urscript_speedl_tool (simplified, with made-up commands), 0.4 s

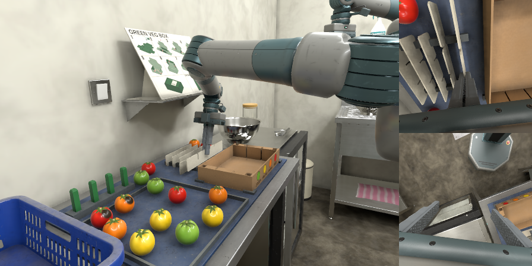R 549 25 1045, 0 100 0, -89 0 -45, 128. L 10 338 1015, -16 96 -25, 85 1 -53, 2. Base. Camera 405, -1 24 97, 100 5 0

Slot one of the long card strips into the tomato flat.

right: speedl(in_tool([0.000, 0.000, 0.000, 0.00, 0.00, 0.00]), a=5)
right: rq_move(0)
left: speedl(in_tool([-0.033, 0.139, -0.106, -0.02, 0.00, 0.01]), a=5)
left: rq_move(255)
set_base([0.000, 0.000, 0.000])
